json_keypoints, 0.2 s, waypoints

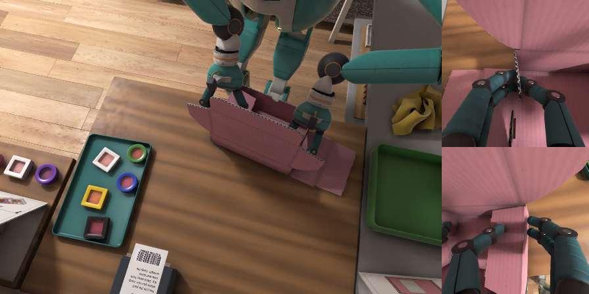R 471 57 77, 54 22 -81, 12 -98 -18, 38, tips 0 -27 144, 12 27 146, -12 28 147. L 468 266 44, 70 4 -72, 2 -100 -4, 0, tips 0 11 145, 12 -5 147, -12 -2 146. Base. Camera 822 241 817, -34 -19 -92, -46 89 -1
{"right": {"points": [406.3, 30.5, 175.1, 467.5, 84.9, 82.7, 474.4, 28.3, 72.2], "thumb": [0.0, -27.4, 143.9], "index": [11.5, 27.5, 146.5], "middle": [-11.5, 27.7, 146.8]}, "left": {"points": [384.9, 260.9, 129.8, 468.7, 255.8, 43.4, 468.3, 275.8, 44.2], "thumb": [0.0, 11.0, 144.6], "index": [11.5, -4.7, 146.6], "middle": [-11.5, -2.0, 146.0]}, "base": [0.0, 0.0, 0.000]}

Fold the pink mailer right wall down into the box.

{"right": {"points": [413.5, 17.5, 174.9, 467.8, 82.6, 84.8, 477.6, 25.3, 69.4], "thumb": [0.0, -29.1, 146.0], "index": [11.5, 27.0, 147.1], "middle": [-11.5, 28.3, 146.8]}, "left": {"points": [386.6, 262.1, 129.6, 469.9, 257.4, 42.8, 469.5, 277.4, 43.6], "thumb": [0.0, -9.3, 133.0], "index": [11.5, 15.8, 135.5], "middle": [-11.5, 13.1, 137.9]}, "base": [-0.1, 0.4, 0.000]}
